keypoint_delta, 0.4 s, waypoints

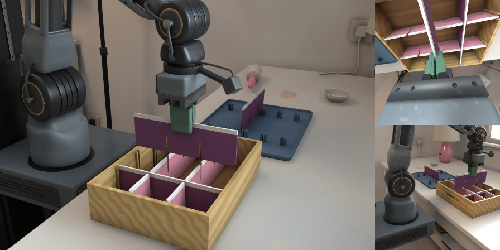R -8 288 688, 0 100 0, -42 0 -91, 2. Base. Camera 440, 0 39 92, 100 0 0

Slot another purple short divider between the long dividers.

R502524502496500495500499503 B500500500
